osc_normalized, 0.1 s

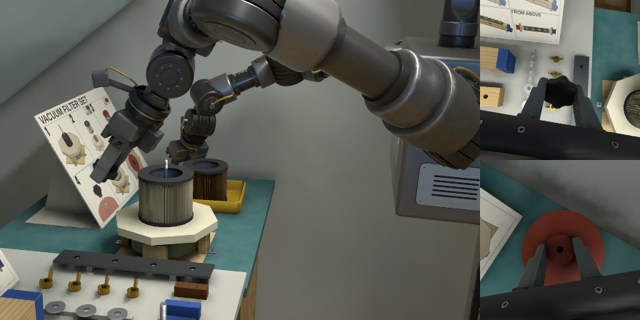R 718 -466 24, 41 -37 -84, -67 -74 0, 36. L 608 267 266, 55 1 -84, -5 -100 -4, 35. Base. Camera 207 1125 575, 19 -94 -29, -98 -21 4

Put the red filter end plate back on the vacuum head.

[0.001, 0.000, 0.038, 0.000, 0.000, 0.000, 1.00, 0.000, 0.000, 0.000, 0.000, 0.000, 0.000, 0.54, 0.000, 0.000, 0.000]
